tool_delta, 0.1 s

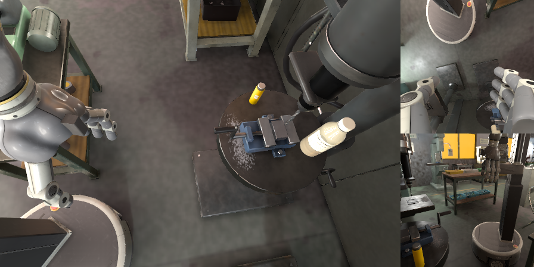R -195 416 115, 6 99 -14, 17 13 98, 119, tips 0 -75 176, 30 68 178, 0 68 178, -30 68 178. Camera 1465, 7 92 39, 100 -8 0

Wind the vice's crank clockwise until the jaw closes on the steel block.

R487513510509491471482t500508499i500488500m500488500r500488500
